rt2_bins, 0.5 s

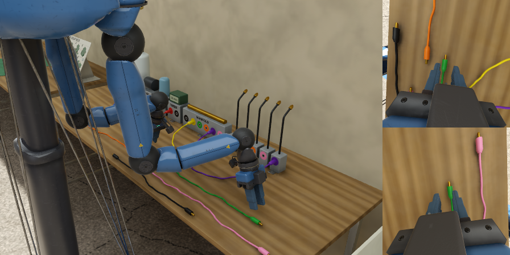R 397 -462 70, 1 -34 -94, -100 -4 0, 28. L 388 140 71, 1 35 -94, 100 -3 0, 28. Base. Camera -423 -1090 822, 59 69 -43, 76 -65 0

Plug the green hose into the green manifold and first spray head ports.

0 127 126 123 129 129 123 180 128 127 123 127 128 132 180 128 128 128
